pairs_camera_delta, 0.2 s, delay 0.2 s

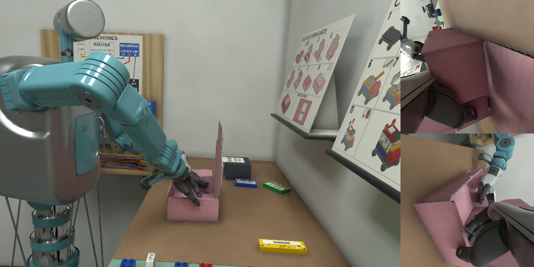R -13 205 962, 53 84 16, 0 -19 98, 10, tips 13 33 124, 21 58 124, 4 59 123. L 15 192 1194, 84 54 7, 4 -18 98, 0, tips 14 -39 124, 21 -53 126, 5 -53 125. Base. Camera 450, 4 -98 -19

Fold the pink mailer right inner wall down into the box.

R: position x=-3 y=-38 z=+13 rotation rx=+1.9 ry=-0.8 rz=+17.4 grip=+2 thumb thumb_x=+2 thumb_y=+2 thumb_z=+1 index index_x=+0 index_y=+2 index_z=+2 middle middle_x=+0 middle_y=+1 middle_z=+2 | L: position x=-8 y=-19 z=-2 rotation rx=-0.6 ry=-1.5 rz=+7.8 grip=+3 thumb thumb_x=+1 thumb_y=+3 thumb_z=+0 index index_x=+1 index_y=-3 index_z=+0 middle middle_x=+0 middle_y=-4 middle_z=+0 | base forward=+0 left=+0 turn_left=+0.0
